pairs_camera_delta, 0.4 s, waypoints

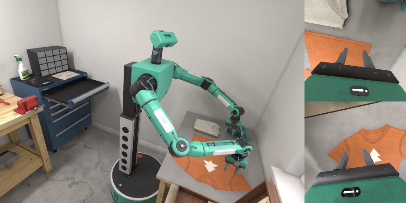R 488 433 1004, -11 88 47, -92 -27 29, 48. L 656 262 1371, -11 88 47, 92 27 -29, 48. Base. Camera 1740, 10 -88 -47

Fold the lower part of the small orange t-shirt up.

R: position x=-18 y=+98 z=+30 rotation rx=+0.1 ry=+1.0 rz=+0.2 | L: position x=-8 y=+98 z=+30 rotation rx=+0.0 ry=+1.2 rz=+0.4 | base forward=+0 left=+0 turn_left=+0.0
